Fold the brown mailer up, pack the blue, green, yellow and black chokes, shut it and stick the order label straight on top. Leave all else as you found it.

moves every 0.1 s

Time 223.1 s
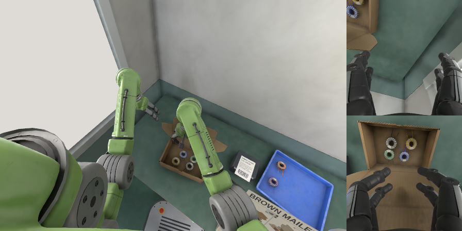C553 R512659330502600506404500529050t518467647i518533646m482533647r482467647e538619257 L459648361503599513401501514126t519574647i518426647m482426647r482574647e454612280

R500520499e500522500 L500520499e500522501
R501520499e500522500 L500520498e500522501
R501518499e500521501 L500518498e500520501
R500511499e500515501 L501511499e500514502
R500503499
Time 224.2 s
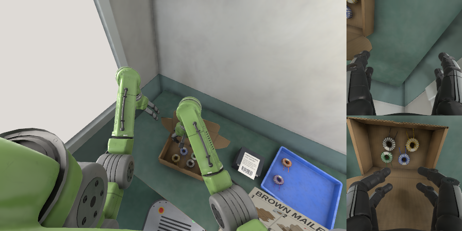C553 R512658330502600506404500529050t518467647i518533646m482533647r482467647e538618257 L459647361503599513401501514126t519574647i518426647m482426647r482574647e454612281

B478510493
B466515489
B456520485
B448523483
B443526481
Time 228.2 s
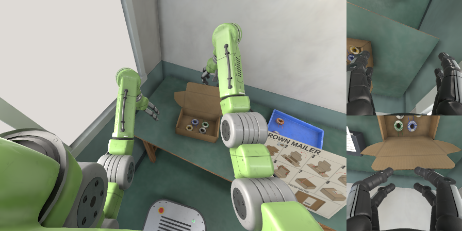C554 R547618391508596528404500527039t518472647i518527646m482527647r482472647e545586301 L459648360503599513401501514126t519574647i518426647m482426647r482574647e454613280

hold
hold
hold
hold
R501501499
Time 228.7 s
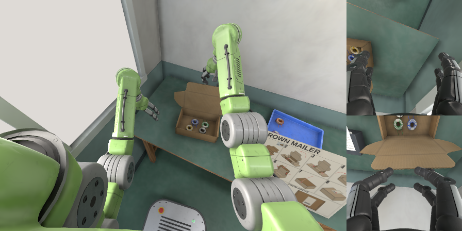C553 R547618391508595529404500527039t518472647i518527646m482527647r482472647e545587301 L459647361503599513401501514126t519574647i518426647m482426647r482574647e454613280

hold
hold
hold
hold
R500508497
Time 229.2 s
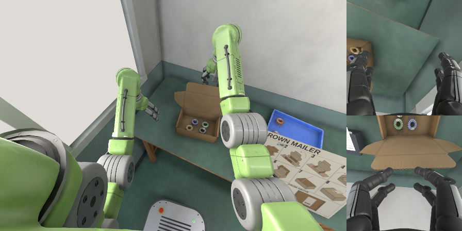C554 R547618391508595529404500527039t518472647i518527646m482527647r482472647e545587301 L459647361503599513401501514126t519574647i518426647m482426647r482574647e454613280

R500517496
R500522496
R500522498
R500528499501500500500
R501533500502500499500
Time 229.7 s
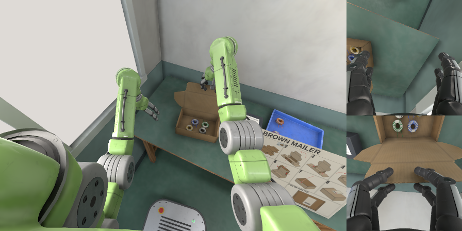C554 R547628391508595530404500527039t518472647i518527646m482527647r482472647e545595298 L459648361503599513401501514126t519574647i518426647m482426647r482574647e454613280

R501532500506500498500e499531489
R501526500511499497500e499537484
R501516499515500496500
R501506497517500496500
R500504496518500495500
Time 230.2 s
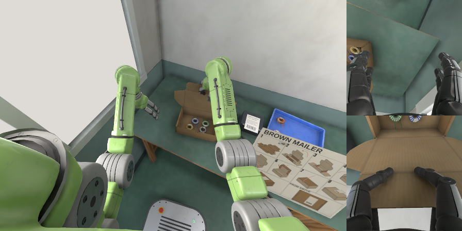C553 R547637392513587548404500527038t518472646i518527646m482528647r482472647e544609289 L459645361503599513401501514126t519574647i518426647m482426647r482574647e454612281

R500505497518500495500i500501501
R501505497518500495500i500502501
R501505497518500495500
R500505496519501494500
R500505496519501494500
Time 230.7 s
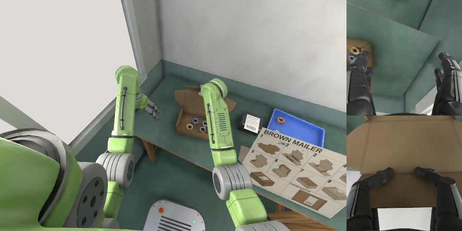C553 R547637391519569570404500527038t519472646i518527646m482528647r482472647e543624274 L459645361503599513401501514126t519574647i518426647m482426647r482574647e454612281

R500505495519500495500
R500505495519500495500i500502501
R500505496520500494500i500503501
R500505496520500494500
R500505496519500495500
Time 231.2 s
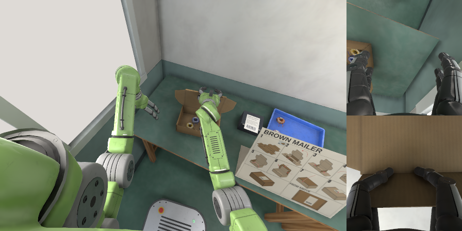C553 R547638389525536590404500527039t518472646i518527647m482528647r482472647e544635260 L459645361503599513401501514126t519574647i518426647m482426647r482574647e454612281

R500504496519500495500
R501504497519500495500
R501504497519500495500
R500504496520500495500i500503501
R499504496518500495500
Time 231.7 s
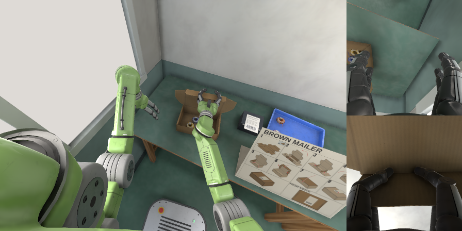C553 R547639388527503596404500527039t518472646i518527647m482528647r482473647e544642252 L459645361503599513401501514126t519574647i518426647m482426647r482574647e454612281

R498502498512500497500
hold
R500500500
Ri500504501
hold
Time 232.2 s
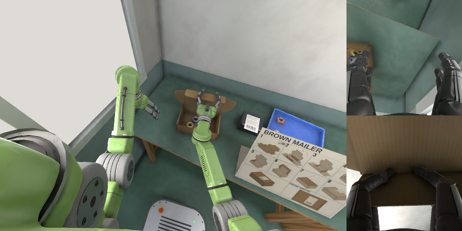C553 R546639387527493596404500527039t518472646i518527647m482527647r482473647e544644251 L459645361503599513401501514126t519574647i518426647m482426647r482574647e454612281

R501499499499500500500
R502497499493500502500
R502495499486501504500
R501493499483500505500
R499493499482500505500i500502500
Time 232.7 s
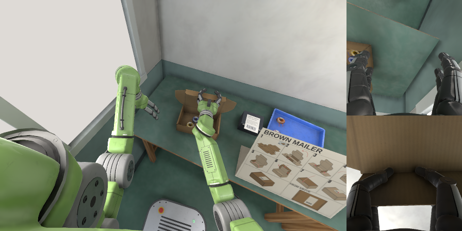C553 R547638387527514595404500527041t518472646i518530647m482528647r482473647e544641252 L459645361503599513401501514126t519574647i518426647m482426647r482574647e454612281

R500493499482500506500r500499500
R499493499481500506500m500501500
R499493498481499506500i500499500
R499490497481499506500
R498482491481500505500
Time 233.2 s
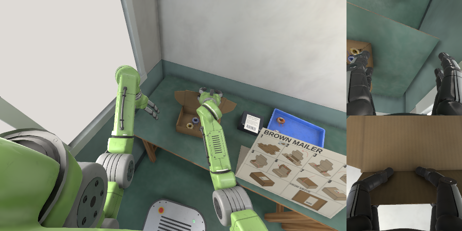C553 R546636386524545586404500527042t519472646i518530647m482528647r482472647e543633260 L459645361503599513401501514126t519574647i518426647m482426647r482574647e454612281

R496474484482500505500i500498499
R494468477482500505500
R496467475482499505500m500499500
R506475481486493501500
R517488488491486497500
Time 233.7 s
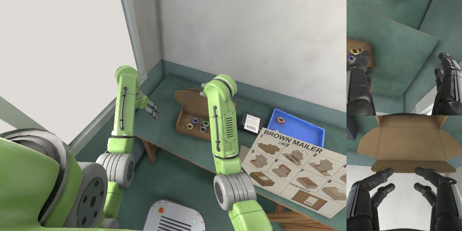C553 R546622376515571569402503519040t518472646i518528646m482528647r482472647e543621269 L459645361503599513401501514126t519574647i518426647m482426647r482574647e455612281

R524497493494483495500
R526499494496482495500
R526499495497482495500
R525498495497482495500 L501499499500501500500t500497500i500503500m500503500r500497500
R524498495497482495500 L505497504502507500500t500491500i500509500m500509500r500491500
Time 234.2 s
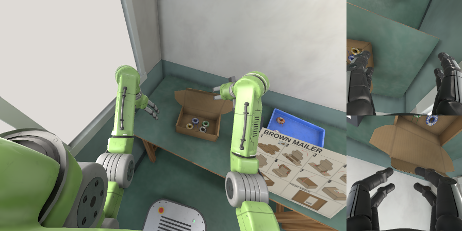C553 R558621373500575566402512486040t518472646i518528646m482528647r482472647e551620269 L459645361503599513401501515126t519572647i518428647m482428647r482572647e454612281

R524499495497482494500 L511496510504514499500t500489500i500512500m500511500r500488500
R524500496497482494500 L514495513504518499500t500490499i500510499m500510499r500490499
R523501497497482495500 L514495514504518499500t500492499i500510499m500510499r500490499
R521502498497482495500 L513495513504518499500t500494499i500510499m500511499r500490499
R520503498497482494500t500503500i500498500m500497500r500503500 L513495513505518499500t500495500i500511500m500512500r500489500
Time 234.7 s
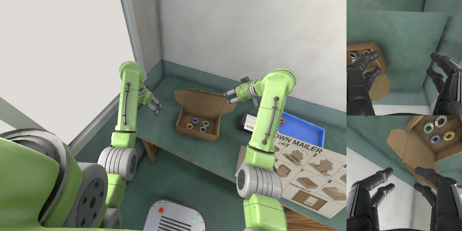C553 R569623372486579560414520453040t518472646i518528646m482527647r482472647e560617272 L466643369510598518411500546096t519557646i518445646m482445646r482555646e455613286

R518504499497482494500t500505500i500496500m500495500r500505500 L513495513505518499500t500494500i500512500m500513500r500488500
R517505500497482495500m500495500r500505500 L514495513505518499500t500493500i500513500m500513500r500487500
R515507502497482495500t500504500i500496500m500496500r500505500 L514495513504518499500t500492500i500512500m500512500r500488500
R514508503497482494500t500500501i500499500m500499500r500501500 L513495513504518499500t500492500i500512500m500512500r500488500
R513509503497482494500t500506498i500492498m500491497r500509497 L513495513504518499500t500491500i500512500m500512500r500488500
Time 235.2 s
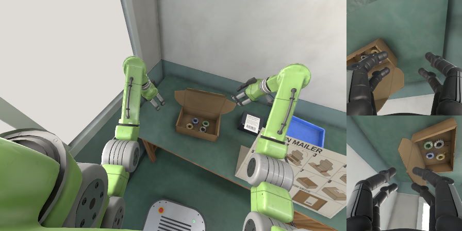C553 R578627373476584548437524426030t518477647i518523646m482522647r482478647e567611279 L474640376518596521431497573067t519546646i518463647m482464646r482537647e456613293

R512509503497482495500t500501500i500499501m500499500r500501500 L513495513505518499500t500491500i500512500m500512500r500488500
R512510504497482495500t500505499i500496500m500495499r500506499 L513495513505517499500t500490500i500512500m500512500r500488500
R512510504497482494500t500498501i500501501m500503501r500497501 L513495513505517499500t500488500i500510500m500510500r500490500
R511510504497482494500r500498501 L513495513504518499500t500488500i500505500m500505500r500495500
R510509504498483495500m500503501 L513495513504518499500t500488500i500504500m500503500r500496500
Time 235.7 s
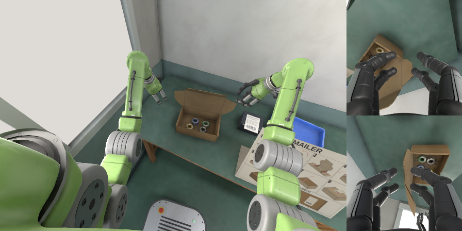C554 R584632375470589534467524409025t518479647i518520646m482520646r482480646e573605287 L481638384526594521458492591036t519529646i518477647m482478646r482523647e457612300

R506505502499489497500 L513495513505518499500t500498500
L513495513505518499500t500492498i500516496m500515496r500484496
R500499498500500499500 L513494513504518499500t500498500i500501500m500501500r500499500
L513494513504518498500t500496501
L513495513505518498500t500498501
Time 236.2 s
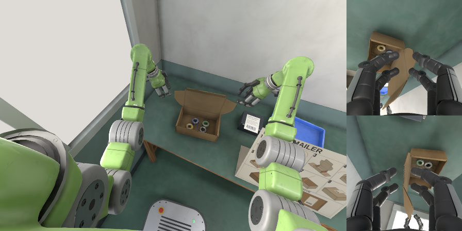C554 R585633376470590532474524406026t518479647i518521646m482521647r482479647e574603289 L488636391535592517490485598025t519523647i518481646m482481646r482519646e459609309

L512495513505517499500
L513494514505517499500t500499500
L513494514505518499500i500499500
L513495513504518499500
L512495512504516499500
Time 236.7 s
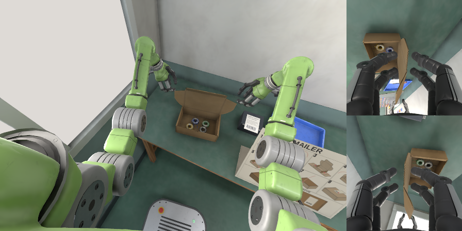C554 R585633375470590532474524407026t518479647i518521646m482521647r482479647e574603289 L496633399541590512522478595026t519521647i518479646m482480646r482521646e460603318

L508496507503510499500
hold
hold
hold
hold
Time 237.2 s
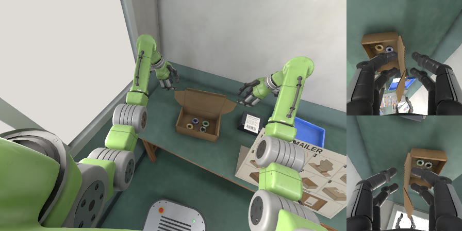C554 R585633375470590532474524407026t518479647i518521646m482521647r482479647e574603289 L497633400542590511528476593026t519521647i518479646m482480646r482521646e461601321

hold
hold
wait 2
R494512502 L506513500
R490526506500499500500 L512527501
R489530508 L514530501
